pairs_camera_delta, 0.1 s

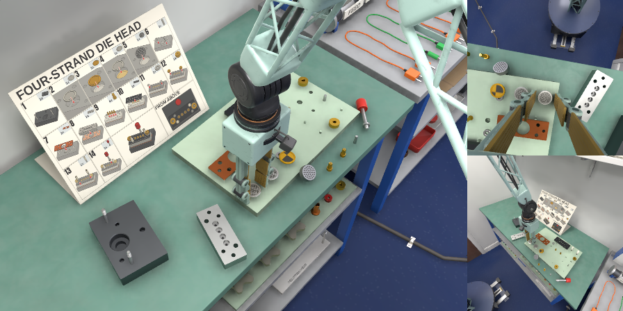R 44 68 1201, -1 61 79, -66 59 -46, 52. Camera 1041, 0 -61 -79

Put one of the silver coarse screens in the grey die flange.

position x=+0 y=-1 z=+1 grip=-40
